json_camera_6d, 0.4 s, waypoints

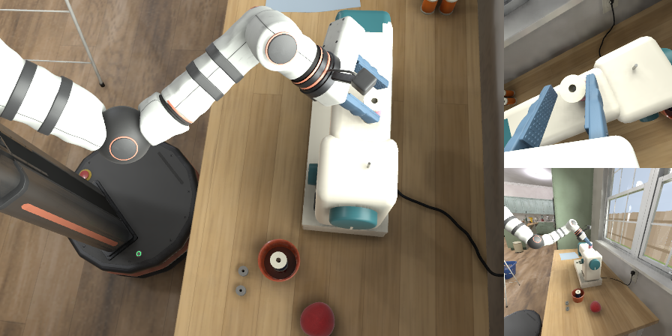R 186 -86 735, 75 41 52, -30 91 -27, 50. Camera 1000, -12 -32 -94
{"arm": {"position": [0.186, -0.086, 0.735], "rotation": [0.587, -0.044, -0.808, -0.305, 0.913, -0.271], "gripper": 0.050}}

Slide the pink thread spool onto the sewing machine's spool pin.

{"arm": {"position": [0.163, -0.091, 0.712], "rotation": [0.588, -0.044, -0.808, -0.305, 0.913, -0.272], "gripper": 0.080}}
